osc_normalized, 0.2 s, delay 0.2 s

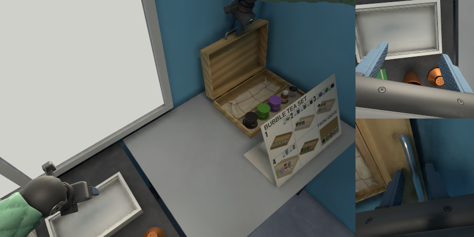R 1095 -308 334, 32 10 -94, 90 28 34, 35. L 547 460 283, 35 0 -94, -1 -100 0, 81. Base. Camera 198 187 955, 61 -11 -78, -30 -95 -10

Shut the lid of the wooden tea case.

[0.001, -0.001, 0.003, 0.013, -0.001, 0.002, 1.00, -0.002, -0.001, 0.002, 0.000, 0.000, 0.000, -0.47, 0.000, 0.000, 0.000]
